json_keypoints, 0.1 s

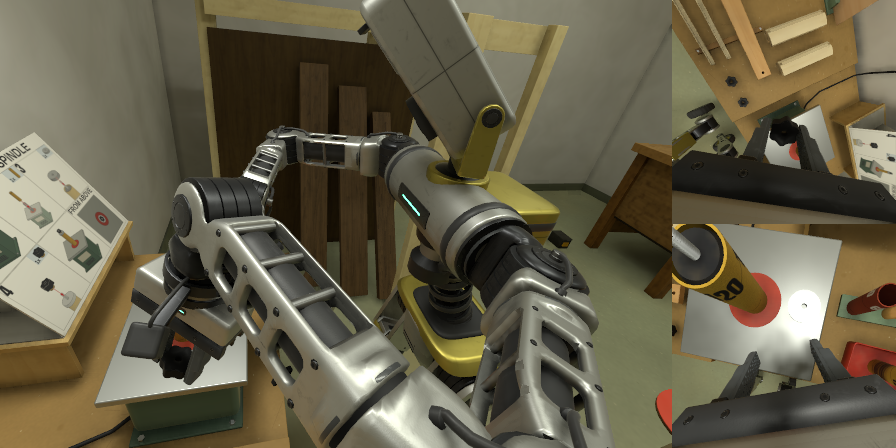R 446 -78 207, 29 13 -95, 42 -91 0, 70. L 469 191 345, 30 -2 -95, 79 -56 26, 36. Base. Camera 375 458 695, -23 -82 -52, -97 21 10
{"right": {"points": [412.0, -93.5, 321.3, 427.6, -36.7, 207.5, 465.1, -118.6, 207.4]}, "left": {"points": [433.4, 194.2, 459.1, 491.0, 175.9, 351.7, 446.9, 207.1, 337.3]}, "base": [0.0, 0.0, 0.000]}

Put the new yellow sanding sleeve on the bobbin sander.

{"right": {"points": [412.3, -93.2, 321.4, 428.0, -36.3, 207.6, 465.5, -118.2, 207.5]}, "left": {"points": [433.3, 194.0, 459.0, 486.5, 178.7, 350.2, 451.1, 203.8, 338.6]}, "base": [-0.1, 0.0, 0.000]}
